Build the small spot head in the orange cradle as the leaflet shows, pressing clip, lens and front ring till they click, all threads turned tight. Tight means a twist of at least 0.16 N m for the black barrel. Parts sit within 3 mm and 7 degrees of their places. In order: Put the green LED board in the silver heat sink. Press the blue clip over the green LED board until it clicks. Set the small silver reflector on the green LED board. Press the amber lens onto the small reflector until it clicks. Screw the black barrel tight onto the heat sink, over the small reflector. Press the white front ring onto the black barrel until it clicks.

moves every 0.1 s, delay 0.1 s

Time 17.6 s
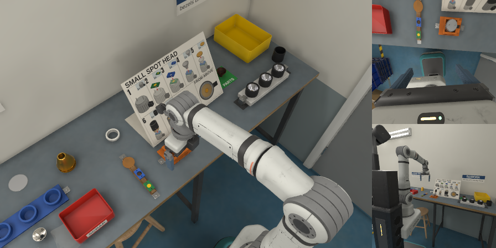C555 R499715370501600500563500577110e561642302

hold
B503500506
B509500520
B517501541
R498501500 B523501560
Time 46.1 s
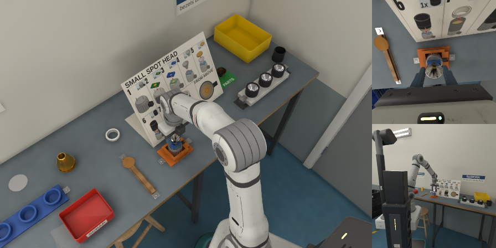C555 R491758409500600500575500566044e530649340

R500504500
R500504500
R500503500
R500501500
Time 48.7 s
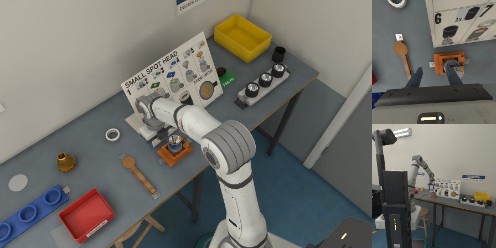C555 R467759402501600500575499566059e521651340

R448514482
R453516484
R461518487
R475518492
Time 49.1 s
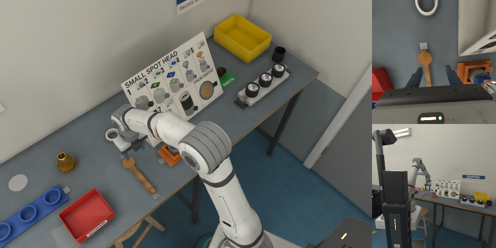C555 R449765396501600500575499566059e509656343

R487515496500500502500
R496509499
hold
hold
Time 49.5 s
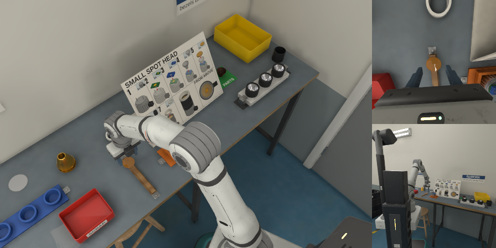C555 R446769395500600500575500566059e506658344

hold
R500510500
R499519500
R499519500499500499500
R500513500
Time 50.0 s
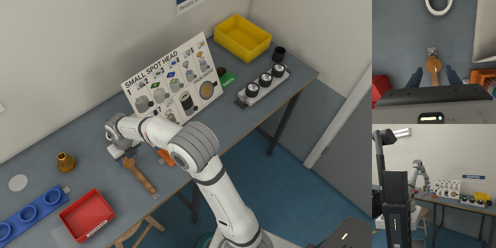C555 R446775395500600500575500566059e503660346

hold
R500502500
hold
R500500500500500500460
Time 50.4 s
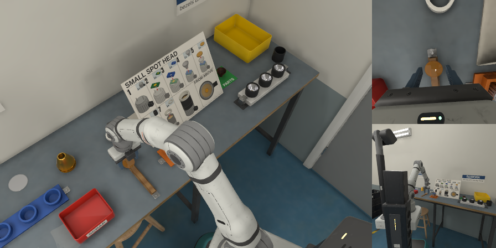C555 R446777395500600499575500566059e503661346

R500499500500500500460
R500499500500500500460
R500499500500500500460
R500500500500500500490
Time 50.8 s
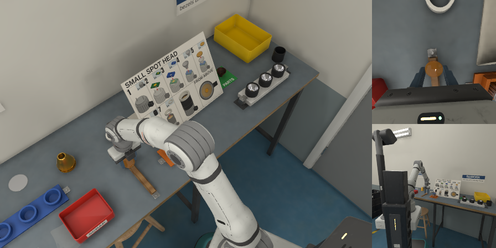C555 R446777395500600499575500566044e503661346

R500500500500500501490
R500500500500500500490
hold
hold
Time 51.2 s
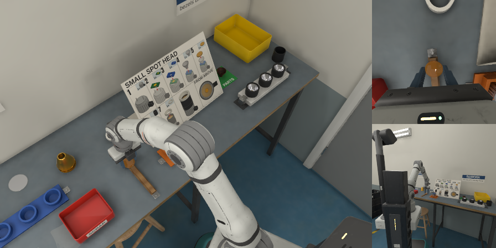C555 R446777395500600499575500566044e503661347

hold
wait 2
R501488500
R502474500
R509458502
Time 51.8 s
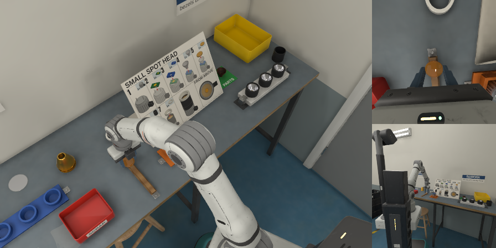C555 R446770395500600500575500566044e505659345

R519450506
R536456512500500500500
R549469517
R557484519
